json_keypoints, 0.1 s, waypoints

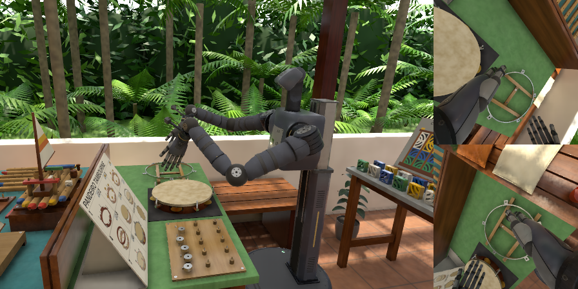R 610 -281 175, 28 89 -36, 34 -44 -83, 30, tips 55 104 74, 27 143 96, 4 153 102, -17 142 101, -39 123 85. L 625 -104 174, 12 -92 -36, -41 -38 83, 30, tips 55 -104 75, 26 -143 97, 4 -155 100, -18 -145 97, -39 -121 88. Base. Camera 652 1300 581, -17 -95 -26, -99 17 4
{"right": {"points": [576.5, -387.9, 217.7, 601.5, -270.0, 195.3, 618.4, -291.9, 154.0], "thumb": [55.4, 103.6, 74.5], "index": [26.7, 143.4, 96.4], "middle": [4.5, 153.1, 102.3], "ring": [-17.3, 141.8, 101.5], "little": [-39.5, 122.8, 85.3]}, "left": {"points": [610.1, 6.8, 217.9, 614.2, -113.6, 195.2, 634.8, -94.4, 153.3], "thumb": [55.5, -103.6, 74.7], "index": [26.4, -143.0, 97.0], "middle": [4.5, -155.2, 100.2], "ring": [-17.7, -144.6, 97.5], "little": [-39.4, -120.9, 88.0]}, "base": [0.0, 0.0, 0.000]}

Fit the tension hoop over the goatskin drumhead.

{"right": {"points": [567.2, -417.5, 210.3, 600.3, -301.9, 187.4, 615.0, -324.4, 146.8], "thumb": [55.3, 103.6, 74.7], "middle": [4.6, 152.6, 102.7], "ring": [-17.6, 144.9, 97.4], "little": [-39.6, 122.4, 85.9]}, "left": {"points": [631.3, -26.9, 210.5, 627.2, -147.1, 187.4, 648.7, -129.8, 146.3], "thumb": [54.7, -104.5, 73.9], "index": [26.7, -142.7, 97.2], "middle": [4.5, -154.7, 101.1], "ring": [-17.8, -144.4, 97.2], "little": [-40.4, -122.9, 84.9]}, "base": [0.0, 0.0, -0.001]}
